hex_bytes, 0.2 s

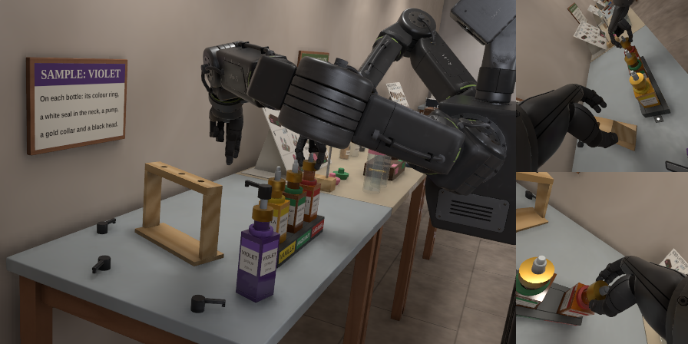R 151 271 1232, 1 100 -1, -71 2 70, 29, tips 12 19 104, 20 60 105, 5 61 105, -8 34 52, -17 33 47. L -33 217 993, 0 100 0, -2 0 -100, 46, tips 13 -10 105, 20 -69 106, 5 -69 106, -8 -34 56, -18 -33 50. Base. Camera 1249, 2 24 97, 100 -9 0

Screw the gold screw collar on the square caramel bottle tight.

8008008007FC7FFCCBD2080C8037F48008008008008008008017FF7ED7FA7FE7F28008098008008008006D2800800800800800800800800800800800800800800800800800800
